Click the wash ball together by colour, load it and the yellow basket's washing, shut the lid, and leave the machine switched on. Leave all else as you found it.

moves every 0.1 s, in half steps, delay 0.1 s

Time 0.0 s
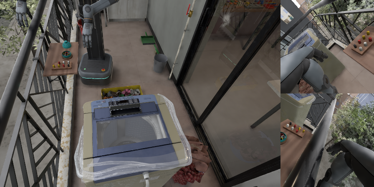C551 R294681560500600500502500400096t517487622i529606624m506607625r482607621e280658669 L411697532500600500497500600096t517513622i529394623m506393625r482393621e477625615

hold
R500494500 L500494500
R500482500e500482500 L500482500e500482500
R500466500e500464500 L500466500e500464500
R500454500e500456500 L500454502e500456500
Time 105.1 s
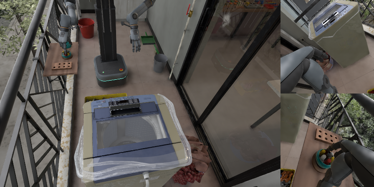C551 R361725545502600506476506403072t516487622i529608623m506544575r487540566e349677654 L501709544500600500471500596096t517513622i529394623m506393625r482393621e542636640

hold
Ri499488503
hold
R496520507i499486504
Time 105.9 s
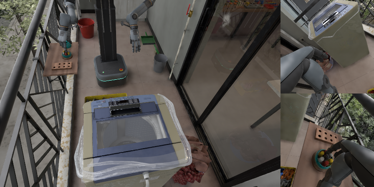C551 R361723546503599510476510404065t516487622i528593626m506544575r487540566e349677653 L500709544500600500471500596096t517513622i529394623m506393625r482393621e542637640

R519502520i501513497
R506516509i501513497
R500526500
R497528500
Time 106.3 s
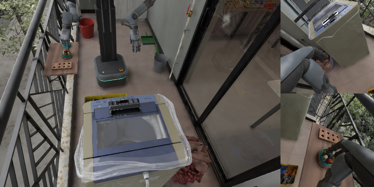C551 R365723550503599511476512404070t516487622i529604624m506544575r487540566e350678655 L501709544500600500471500596096t517513622i529394623m506393625r482393621e542636640

R499526501
R498532507
hold
hold
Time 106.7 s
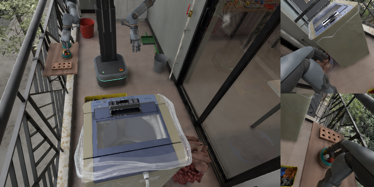C551 R365725550502600508476509403072t516487622i529607623m506544575r487540566e351678656 L501709544500600500471500596096t517513622i529394623m506393625r482393621e542636640

R494526500
Ri500497501
hold
hold
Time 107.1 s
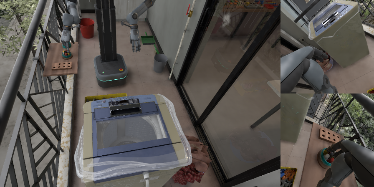C551 R365725549502600507476507403072t516487622i529607623m506544575r487540566e351678657 L501709544500600500471500596096t517513622i529394623m506393625r482393621e542636640

R497500500i500497501
R494478500i500496501
R479472501i500496501
R467478509i500499500e475488502
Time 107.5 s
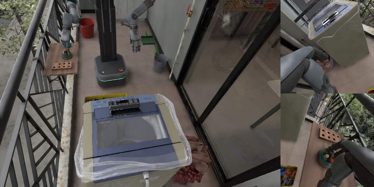C551 R365723550503599510476510404071t516487622i529605624m506544575r487540566e350678656 L501709544500600500471500596096t517513622i529394623m506393625r482393621e542636640

R474498511i500502500e482490507
R491514506
R499524501
R500526500
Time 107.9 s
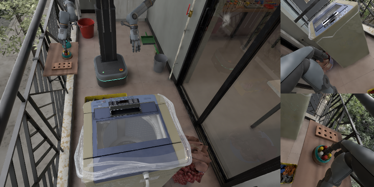C551 R360722551503599512476512404071t516487622i529605624m506544575r487540566e347676657 L501709544500600500471500596096t517513622i529394623m506393625r482393621e542636640

R499526501
R500530506
R498530507
hold
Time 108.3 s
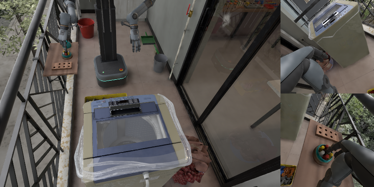C551 R360725551502600508476508403072t516487622i529606623m506544575r487540566e348676659 L501709545500600500471500596096t517513622i529394623m506393625r482393621e542636640

hold
R497526500
R499522501i500498501
R499500499
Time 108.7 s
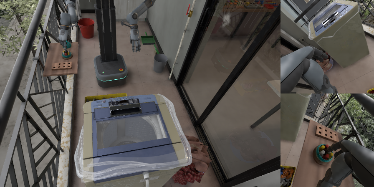C551 R360725551502600507476507403072t516487622i529606623m506544575r487540566e348676659 L501709544500600500471500596096t517513622i529394623m506393625r482393621e542636640

R503478497i500497501
R515472507
R528480523i500499500
R522498523i500502499
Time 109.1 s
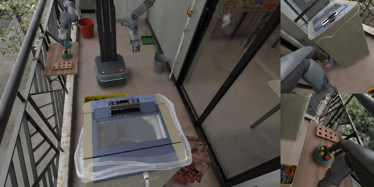C551 R362721552503599511476511404069t516487622i529602625m506544575r487540566e349677660 L500709543500600500471500596096t517513622i529394623m506393625r482393621e542636640

R508512509i500504499
R500524500
R499528499
R499528501
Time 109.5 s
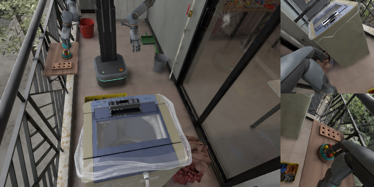C551 R364724554503599511476511404070t516487622i529603624m506544575r487540566e350677660 L501709544500600500471500596096t517513622i529394623m506393625r482393621e542636640

R498532507
R498532507i500502499
hold
R496526499510500499500
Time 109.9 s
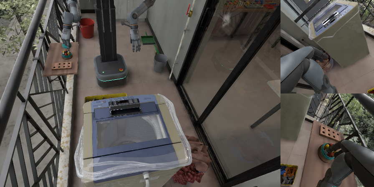C551 R364725555502600507476508403071t516487622i529606623m506544575r487540566e350677662 L501709545500600500471500596096t517513622i529394623m506393625r482393621e542636640

hold
hold
R497500500
R494478500i500502499
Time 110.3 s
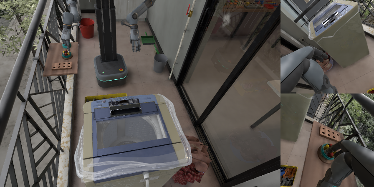C551 R364725555502600507476507403070t516487622i529604624m506544575r487540566e350677662 L501709544500600500471500596096t517513622i529394623m506393625r482393621e542636640

R479472501
R466480508
R474498511i500503499
R491512506
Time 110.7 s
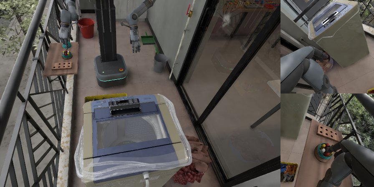C551 R359721556503599512476512404069t516487622i529602625m506544575r487540566e347676662 L501709543500600500471500596096t517513622i529394623m506393625r482393621e542636640

R499522501
R500526500
R499528501
R497534506
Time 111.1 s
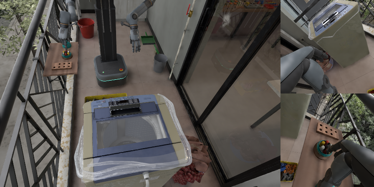C551 R359724556503599510476510403070t516487622i529603624m506544575r487540566e348676663 L501709544500600500471500596096t517513622i529394623m506393625r482393621e542636640

R497534506i500502499
Ri500503499
hold
hold
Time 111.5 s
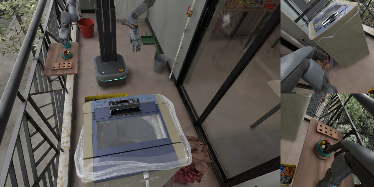C551 R359725557502600507476507403070t516487622i529604624m506544575r487540566e348676665 L501709545500600500471500596096t517513622i529394623m506393625r482393621e542636640

R499502499
R496478493i500502499
R483470477
R475480474
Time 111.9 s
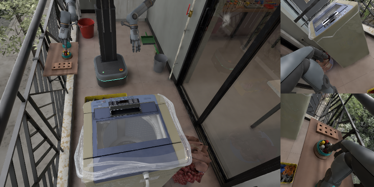C551 R358722555503599510476511403071t516487622i529605624m506544575r487540566e347676662 L500709544500600500471500596096t517513622i529394623m506393625r482393621e542636640

R480498486i500501499
R494514497
R499522501
R500526500
